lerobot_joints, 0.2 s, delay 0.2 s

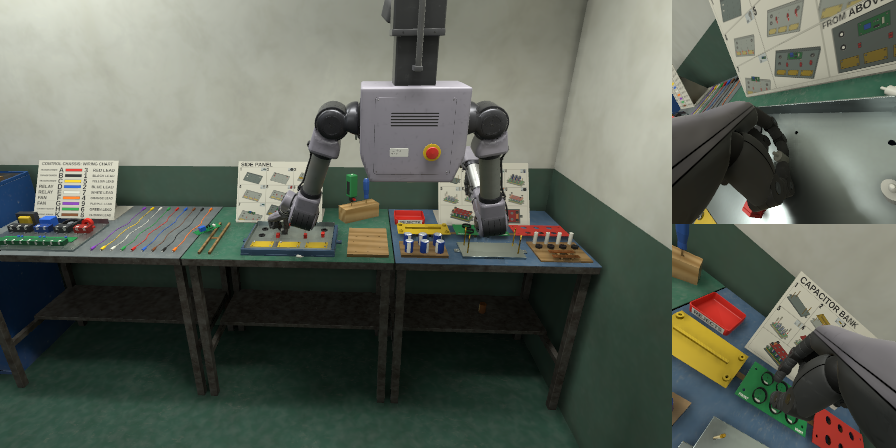R joints 3 11 124 9 -90 6, 461 -308 1006, 0 0 -100, 100 0 0, 3, tips 15 33 124, 22 60 126, 5 43 75, -11 40 66, -27 38 60. L joints 4 18 73 -12 -49 54, 484 489 800, 4 2 -100, -71 -70 -4, 0, tips 15 -36 106, 22 -55 108, 5 -45 63, -12 -43 56, -28 -40 51. Torso joints 553. Base. Camera -1225 138 1599, 91 6 -40, 6 -100 -1
{"right_j1.pos": 2.5, "right_j2.pos": 11.3, "right_j3.pos": 124.3, "right_j4.pos": 9.1, "right_j5.pos": -89.5, "right_j6.pos": 6.4, "right_grip.pos": 4, "right_thumb_x.pos": 15.2, "right_thumb_y.pos": 33.1, "right_thumb_z.pos": 124.2, "right_index_x.pos": 21.5, "right_index_y.pos": 59.6, "right_index_z.pos": 125.7, "right_middle_x.pos": 5.0, "right_middle_y.pos": 43.5, "right_middle_z.pos": 74.6, "right_ring_x.pos": -11.3, "right_ring_y.pos": 39.9, "right_ring_z.pos": 66.4, "right_little_x.pos": -27.0, "right_little_y.pos": 37.6, "right_little_z.pos": 59.8, "left_j1.pos": 4.4, "left_j2.pos": 18.1, "left_j3.pos": 72.6, "left_j4.pos": -12.4, "left_j5.pos": -49.5, "left_j6.pos": 53.9, "left_grip.pos": 0, "left_thumb_x.pos": 14.6, "left_thumb_y.pos": -36.0, "left_thumb_z.pos": 106.4, "left_index_x.pos": 21.6, "left_index_y.pos": -55.1, "left_index_z.pos": 108.3, "left_middle_x.pos": 5.0, "left_middle_y.pos": -44.7, "left_middle_z.pos": 62.7, "left_ring_x.pos": -11.8, "left_ring_y.pos": -43.1, "left_ring_z.pos": 56.1, "left_little_x.pos": -27.8, "left_little_y.pos": -40.5, "left_little_z.pos": 51.1, "t1.pos": 552.5, "forward.pos": 0.0, "left.pos": 0.0, "turn_left.pos": 0.0}

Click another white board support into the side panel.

{"right_j1.pos": 2.4, "right_j2.pos": 11.6, "right_j3.pos": 124.5, "right_j4.pos": 9.3, "right_j5.pos": -89.6, "right_j6.pos": 6.6, "right_grip.pos": 4, "right_thumb_x.pos": 15.6, "right_thumb_y.pos": 32.7, "right_thumb_z.pos": 124.6, "right_index_x.pos": 21.4, "right_index_y.pos": 60.2, "right_index_z.pos": 125.2, "right_middle_x.pos": 5.0, "right_middle_y.pos": 43.3, "right_middle_z.pos": 74.3, "right_ring_x.pos": -11.3, "right_ring_y.pos": 39.9, "right_ring_z.pos": 66.5, "right_little_x.pos": -27.0, "right_little_y.pos": 37.6, "right_little_z.pos": 60.0, "left_j1.pos": 4.1, "left_j2.pos": 17.8, "left_j3.pos": 71.9, "left_j4.pos": -12.8, "left_j5.pos": -48.9, "left_j6.pos": 54.3, "left_grip.pos": 0, "left_thumb_x.pos": 19.1, "left_thumb_y.pos": -53.1, "left_thumb_z.pos": 98.6, "left_index_x.pos": 20.6, "left_index_y.pos": -37.8, "left_index_z.pos": 95.8, "left_middle_x.pos": 5.0, "left_middle_y.pos": -44.7, "left_middle_z.pos": 62.6, "left_ring_x.pos": -11.7, "left_ring_y.pos": -42.8, "left_ring_z.pos": 56.1, "left_little_x.pos": -27.5, "left_little_y.pos": -40.1, "left_little_z.pos": 51.1, "t1.pos": 552.2, "forward.pos": -0.1, "left.pos": -0.1, "turn_left.pos": 0.0}
